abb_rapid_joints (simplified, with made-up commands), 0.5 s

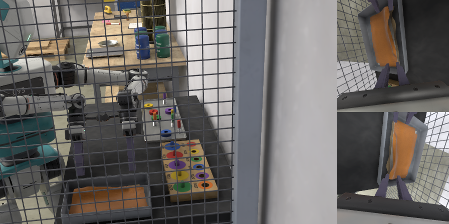R joints 102 -13 -103 84 79 -94 38, 452 71 937, 42 -26 -87, 74 -46 50, 28. L joints 73 59 -70 107 75 -68 -74, 550 231 937, 42 -26 -87, -74 45 -50, 24. Torso joints 350. Base. Camera 1755 -487 1756, -74 55 -40, 61 79 -5
T_ROB_R: MoveAbsJ [101.7,-12.7,-103.1,84.2,79.4,-93.9,37.8], v10, fine, tool0;
T_ROB_R: g_MoveTo 27.7;
T_ROB_L: MoveAbsJ [72.6,59.4,-70.5,107.1,75.3,-67.8,-74.5], v10, fine, tool0;
T_ROB_L: g_MoveTo 24.0;
Set_torso [350.3];
Set_base [0.0,0.0,0.0];

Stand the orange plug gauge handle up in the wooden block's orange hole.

T_ROB_R: MoveAbsJ [105.2,-8.1,-98.5,88.9,84.1,-93.4,27.6], v80, fine, tool0;
T_ROB_L: MoveAbsJ [78.4,61.2,-70.4,110.7,77.9,-77.0,-59.5], v100, fine, tool0;
Set_torso [351.4];
